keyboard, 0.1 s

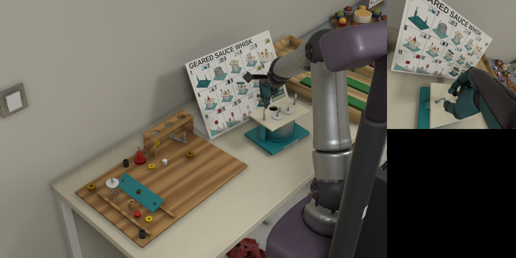R 236 1054 1493, 1 100 2, -14 -2 99, 7, tips 15 31 124, 15 63 125, 6 43 74, -10 41 65, -21 39 59. Base. Camera 1248, -1 62 79, 100 1 0

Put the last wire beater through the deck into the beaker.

> a21 f2 s12 x1
